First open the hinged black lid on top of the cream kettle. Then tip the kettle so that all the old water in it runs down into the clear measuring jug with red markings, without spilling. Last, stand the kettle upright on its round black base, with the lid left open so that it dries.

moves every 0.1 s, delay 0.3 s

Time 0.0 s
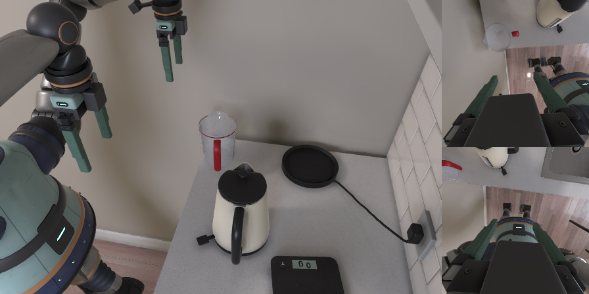C542 R441612370500600500482500402080e402574314 L468621455501600500482500402080e403584475

hold
L501501501
L504505503498501497500
L508512508496503494500e493509512
L513520512494504490500e489515518
L519527511491507487500e487522525
L523533507489510484500e487530529
L527536500489512481500e488536530
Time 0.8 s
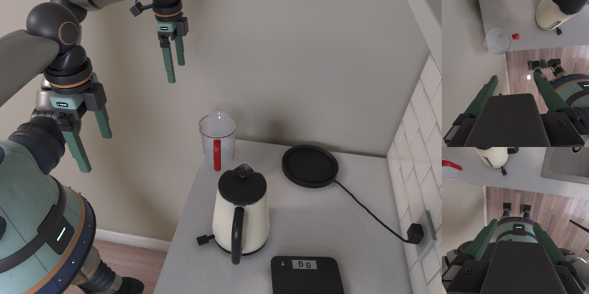C542 R441612370500600500482500402080e402574314 L471624458507600496480497402080e400588480

L529537488488515478500e492542529
L529532474488517477500e496544526
L526526462488517476500e501544521
L522517454489517476500e505541516
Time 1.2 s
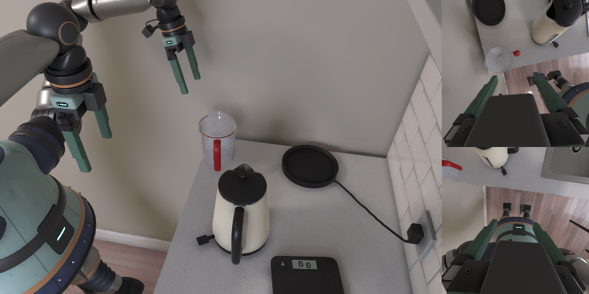C542 R441612370500600500482500402080e402574314 L481639460530593477463490408080e396603493

L516508450490517478500
L510502452491515481500
L505498461492511485500
L501497474495507490500
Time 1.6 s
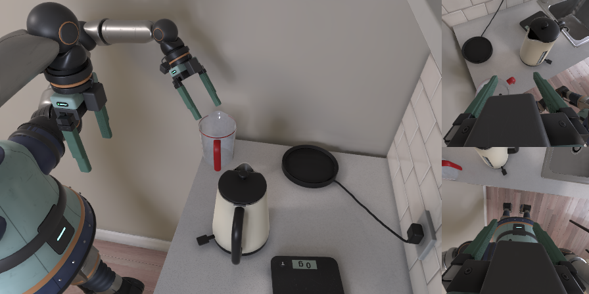C542 R441612370500600500482500402080e402574314 L492649443551572452437493423080e398621500

L500498488498503495500
L500499496499501499500
hold
hold
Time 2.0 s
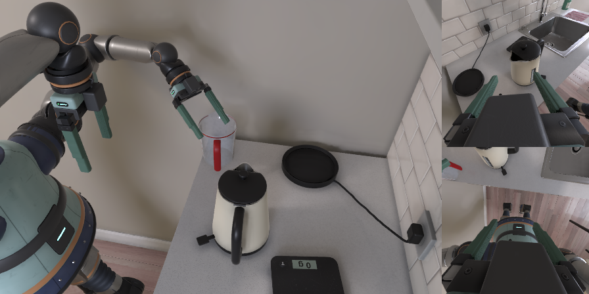C542 R441612370500600500482500402080e402574314 L494649429555556439426500433080e400627502

R506503502499498498460 L502500499500500500460
R514507505498495496500 L504501497499500499460
R526514510497490492500 L507502494498501499460
R537519515496486489500 L510502490497501499460
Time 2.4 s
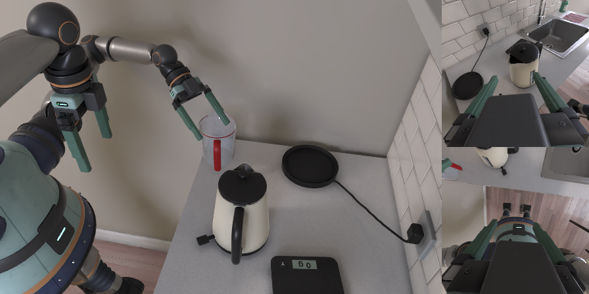C542 R441612370500600500482500402080e402574315 L494648428555556438425500433079e401628502

R544523518495483487500e513508518 L514502487497501499460
R548525519495481485500e512508517 L517503486497501498460
R550526519495480484500e513510516 L518503486499500499461
R549526519495480484500 L518503485501499500500
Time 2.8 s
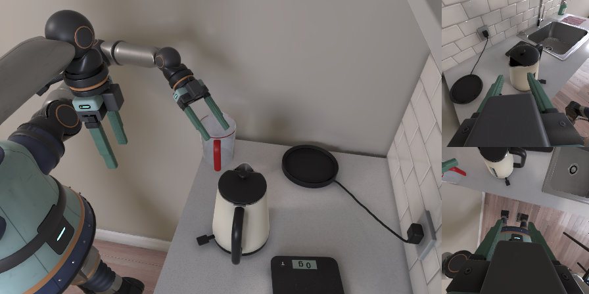C542 R454619375514599496498496400048e408577321 L498649425555553436424499434043e409637501

R549526519495481484500 L518503484502499501500
R548527519495481484500 L517503484502499501500
R548528520495480484500 L516504485502499500500
R546528519495481484500 L516504486502499500500
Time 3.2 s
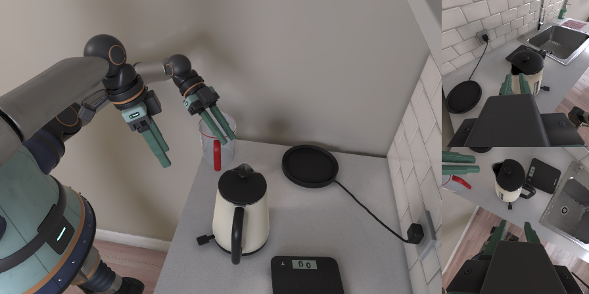C542 R475630384537593496525485404040e414582328 L505651419555552435424499435007e425655494

R543528517495482485500 L514503486502499501500
R537526514495484487500e521521500 L512503488
R525520509497488490500e519519495 L508502493501500500500
R514514505499493494500e511511495 L505501496
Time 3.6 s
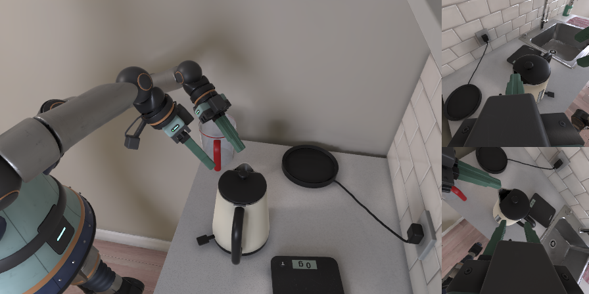C542 R496643392558581502546469417040e422590332 L513652412555555437425500434000e435659487

R506506502500497497500
R502502500500499499500
hold
hold
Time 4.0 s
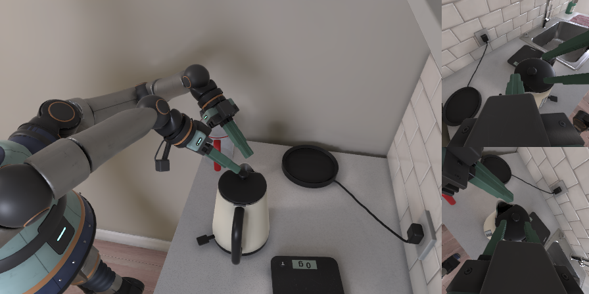C542 R505651396567574508554460426040e427596331 L516653409555556438425500434000e438659484

R503504500 L502504499
R507508501 L503509498
R511513501 L505516497
R513516501 L505520497
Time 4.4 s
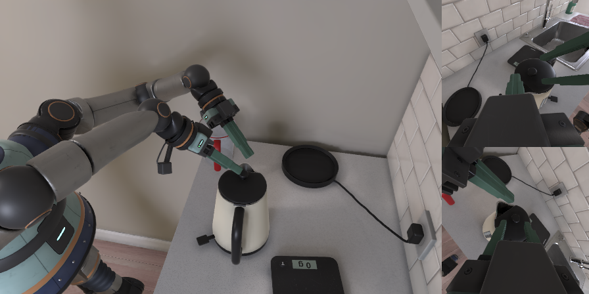C542 R505651396567574509554460426040e428596331 L516653409555556438425500434000e438659484

R512515501e510516501 L504518498
R509510501e509514499 L502512499
R505507500e505508499 L500506500
hold
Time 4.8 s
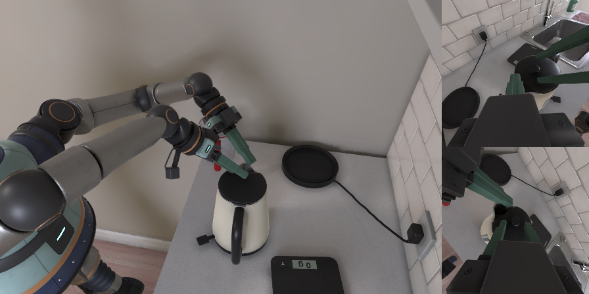C542 R510657396567574509554460426040e431601333 L518661408555556438425500434000e437662484

R502506499499500500500
R502506499499500500460
L502502500
hold
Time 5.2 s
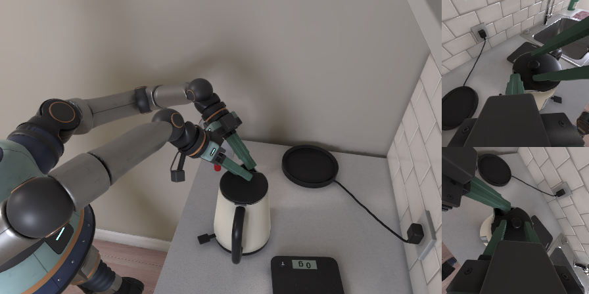C542 R511657396567574509554460426040e432603332 L518662408556555438425501434000e436663484

hold
hold
R500505502
L501503501
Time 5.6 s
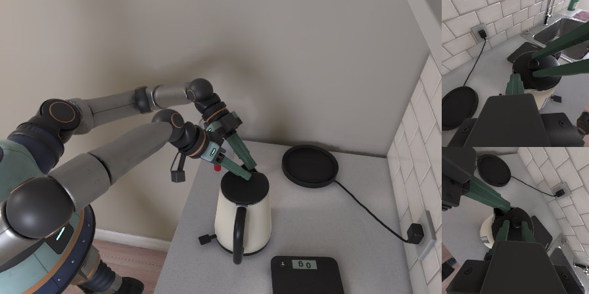C542 R512658396567573509554460426022e432603332 L518662408556555438425501434000e436663484

R500503502 L501507500
R500502501501500501500 L501512501
R500499501502500500500 L500516501
R500495500504500500500 L500520501
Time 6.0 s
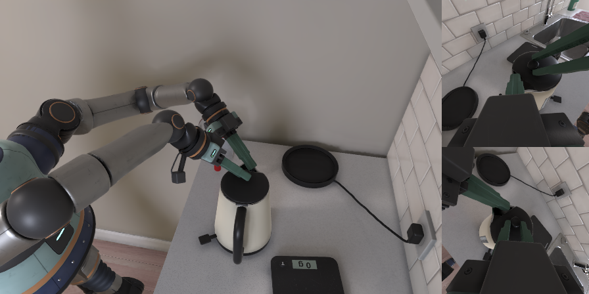C542 R512658396568573509554459426021e432603332 L518662408556555438425501434000e436663484

R499489498508500500500 L501522502
R499484496510500500500 L501523502
R500483495507500499500
hold
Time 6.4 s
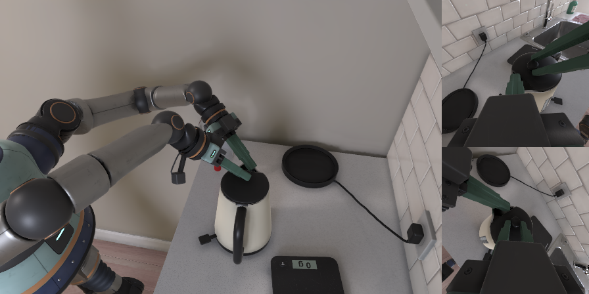C542 R512658396568573511554461425022e433602329 L518662408557552436425501434000e435664485

R502502503501500500500
hold
L500524501
hold
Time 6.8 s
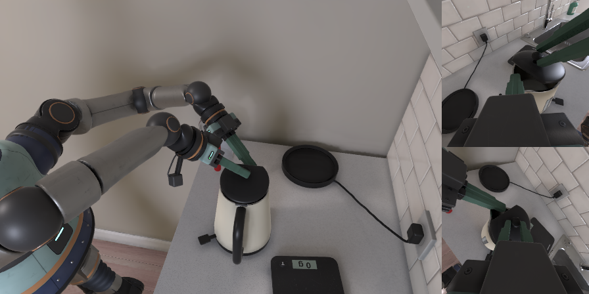C542 R511653394569571516554466423020e432600325 L518662408558551436425502433000e434664485

L500523501504500506500
R502501502504500501500 L501521501
R502499501507500500500 L501517501
R502496499512500499500 L501511501
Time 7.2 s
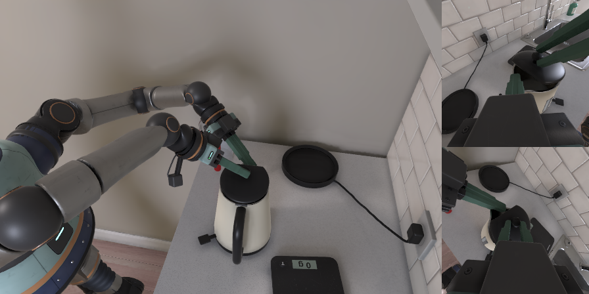C542 R511653394569571516553466422020e432600325 L518662408558551436426502433000e434664486

R502494498516500499500 L501504501
R502494497519500499500 L501496501
R501494496520500499500 L499489501502499502540
R500494495520500499500 L492483503502496502540
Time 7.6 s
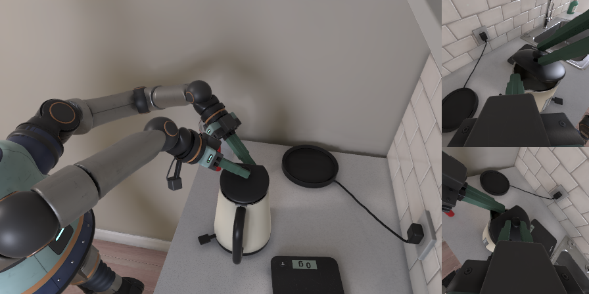C542 R511651393570567524552474419020e431598318 L518662408557554437425501433000e436663485

R499495494519500499500 L485484504502494502540
R499496494519500499500 L480490504502494502540
R499496494519500499500 L476495502502494502534
R498497494519500498500e506524469 L474499499501493502500
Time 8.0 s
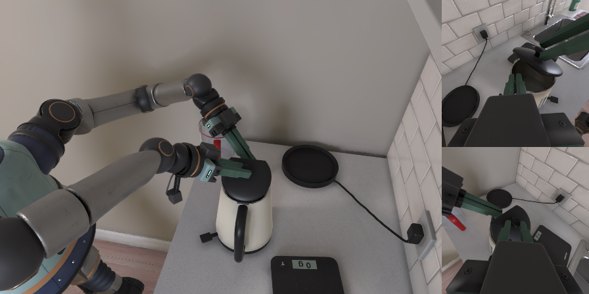C542 R512648390573555541552495415020e431598306 L515657409557557441428500431012e437660485

R498497494519500498500 L473502496501493503500
R498497494519499499500 L474504494502494503500
R498496493519499499500 L475505491502494502500
R498496491519499498500 L478507488502494502500
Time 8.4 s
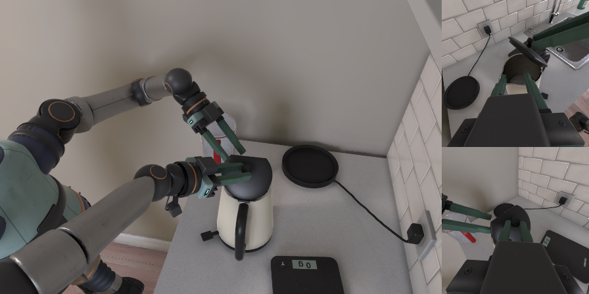C542 R511645387575538553552516416020e433608293 L505655409561560448435500424048e433657488

R498495491519499498500 L480507486502494503500
R498496492518499498500e500556483 L485505486502495502500
R497496493516499497500e497571488 L488504488501496501500
R497494490516500497500e493581498 L491503490501496501500
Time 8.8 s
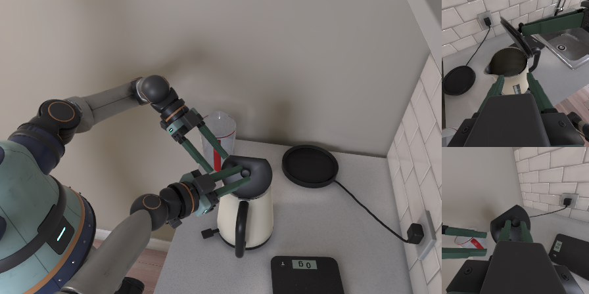C542 R511644383576520561552536423016e435628281 L494658404563564456443500418050e437657486

R498494488516500498500e487583507 L494502492
R500496487515501498500e484571513 L497501495500499501500
R501501492511501499500e487547512
R500500497505500499500e494519506
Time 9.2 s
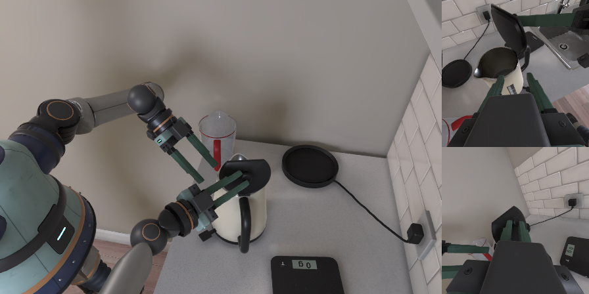C542 R510643380576502565555551434003e432661279 L489659399564566461448500415050e442658481

L500500500
hold
hold
R500500500
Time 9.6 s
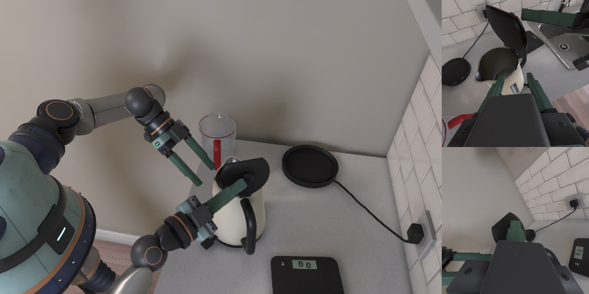C542 R510643377576493565556558440000e429673282 L489660398564567461448500414050e443658480

hold
hold
hold
hold
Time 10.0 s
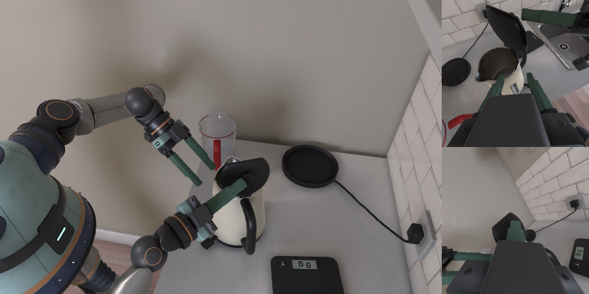C542 R510643377576493565556558440000e429673282 L489660398564567461448500414050e443658480

hold
hold
hold
hold
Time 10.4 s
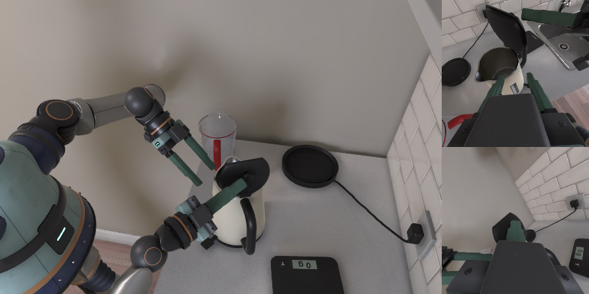C542 R510643377576493565556558441000e429673282 L489660398564567461448500414050e443658480

hold
hold
hold
hold
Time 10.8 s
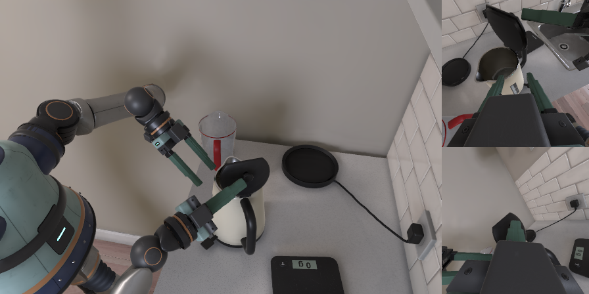C542 R510643377576493565556558440000e429673282 L489660398564567461448500414050e443658480

hold
hold
hold
hold
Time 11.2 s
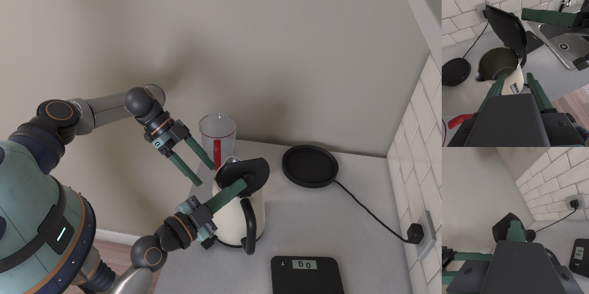C542 R510643377576493565556558440000e429673282 L489660398564567461448500414050e443658480

hold
hold
hold
hold
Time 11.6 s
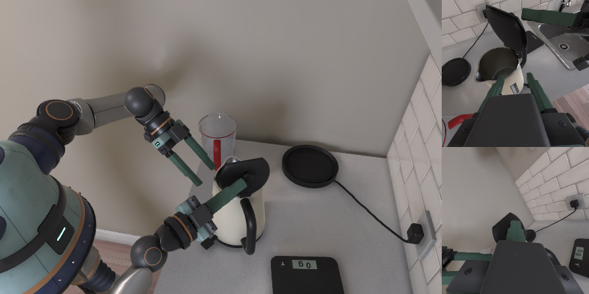C542 R510643377576493565556558440000e429673282 L489660398564567461448500414050e443658480

hold
hold
hold
hold
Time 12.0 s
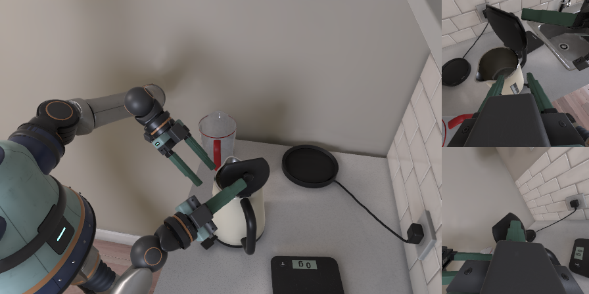C542 R510643377576493565556558440000e429673282 L489660398564567461448500414050e443658480

hold
hold
hold
hold
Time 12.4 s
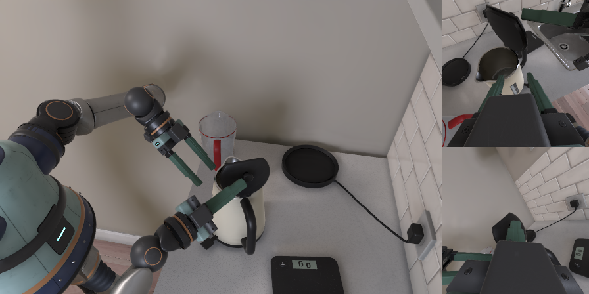C542 R510643377576493565556558440000e429673282 L489660398564567461448500414050e443658480

hold
hold
hold
hold
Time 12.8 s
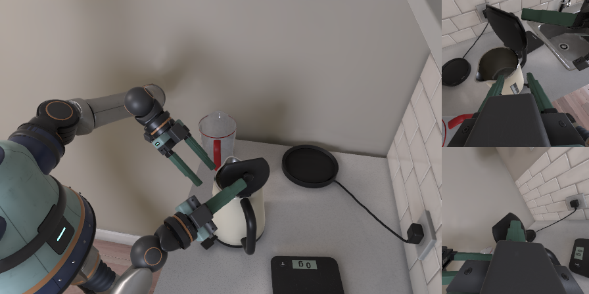C542 R510643377576493565556558440000e429673282 L489660398564567461448500414050e443658480

hold
hold
hold
hold
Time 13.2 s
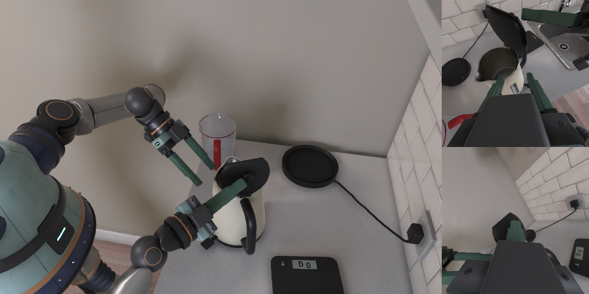C542 R510643377576493565556558440000e429673282 L489660398564567461448500414050e443658480

hold
hold
R496500494500501500540e495507499 L501500496500498501500
R492500486501502501540e489515497 L501501490500495501500
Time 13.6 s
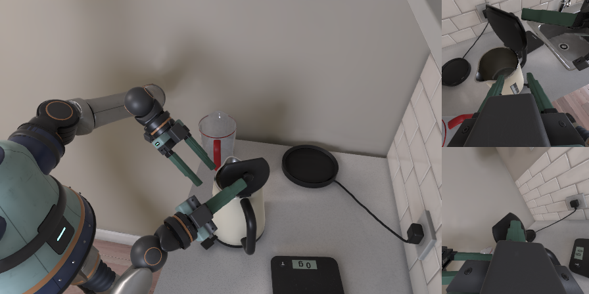C542 R510643377576493565556558440000e429673282 L489660398564567461448500414050e443658480

R487500472503504502540e480522492 L503502481500490502500
R482500461504506502537e472527489 L505504473499486503500
R481500453504506502500e467527487 L508506467499483504500e532490451
R483499449504507502500e467517480 L510508466500482504500e528480452
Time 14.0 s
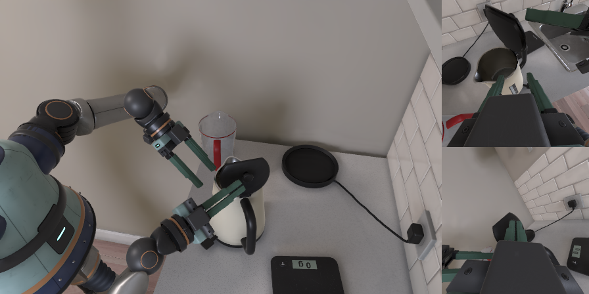C542 R507643373577493563554559440012e424678280 L489660395565568465453499412050e449658473

R485498447504507503500e467505473 L512511468500481504500e522477455
R486497447504507503500e467498471 L515514470500481504500e516478459
R487497449505507502500e466494471 L519518474500481505500e511480463
R489498454504506502500e469492474 L522522479499482505500e507483468
